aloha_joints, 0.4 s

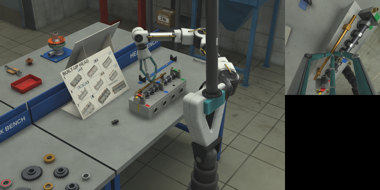R joints 108 38 -99 84 112 -104 -140, 596 -243 129, -32 -3 -95, -94 -11 32, 9, tips 0 -11 200, 10 5 200, -8 5 200. Torso joints 281. Base. Camera -824 1310 1388, 58 -60 -54, -73 -69 -2
[1.893, 0.665, -1.730, 1.466, 1.954, -1.818, -2.438, 0.05, 0.000, -0.011, 0.200, 0.010, 0.005, 0.200, -0.008, 0.005, 0.200, 0.281, 0.000, 0.000, 0.000]

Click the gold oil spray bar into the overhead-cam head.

[1.893, 0.665, -1.730, 1.466, 1.954, -1.818, -2.438, 0.00, 0.000, 0.000, 0.198, -0.002, -0.001, 0.198, 0.002, -0.002, 0.197, 0.281, 0.000, 0.000, 0.000]
